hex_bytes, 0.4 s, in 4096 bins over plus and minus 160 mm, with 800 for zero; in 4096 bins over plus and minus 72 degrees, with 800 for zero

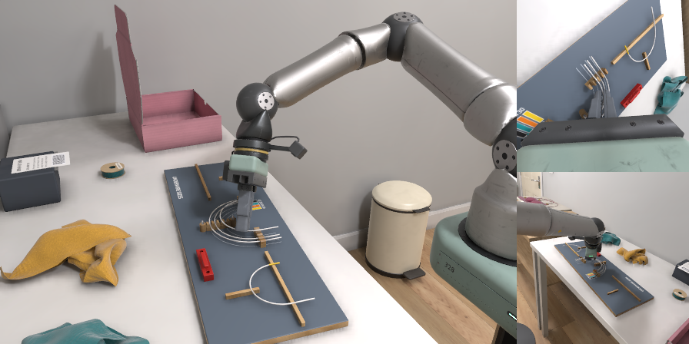R -32 450 703, -12 86 -50, -21 -51 -83, 3. Camera 1329, 0 44 90, 100 1 0

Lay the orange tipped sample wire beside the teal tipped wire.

7FD7E983080E8057F1FFF
